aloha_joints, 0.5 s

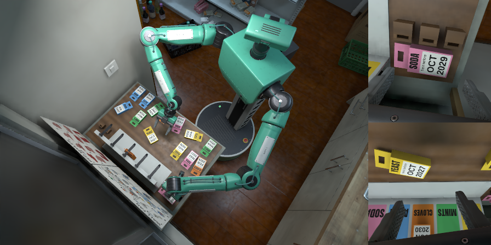R joints 98 26 -126 113 34 -52 88, 607 -54 136, 61 21 -76, -44 89 -11, 76. L joints 62 33 -60 69 57 -87 46, 749 303 107, 15 4 -99, -30 96 0, 102. Torso joints 744. Base. Camera 745 407 1441, -20 -30 -93, -85 53 1
[1.085, 0.579, -1.051, 1.199, 0.996, -1.515, 0.800, 0.93, 1.716, 0.447, -2.193, 1.970, 0.596, -0.907, 1.538, 0.69, 0.744, 0.000, 0.000, 0.000]

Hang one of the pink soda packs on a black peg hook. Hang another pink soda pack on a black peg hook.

[1.094, 0.520, -1.059, 1.054, 0.999, -1.469, 0.721, 0.93, 1.757, 0.412, -2.191, 2.006, 1.132, -0.928, 1.213, 0.69, 0.743, 0.000, 0.000, 0.000]
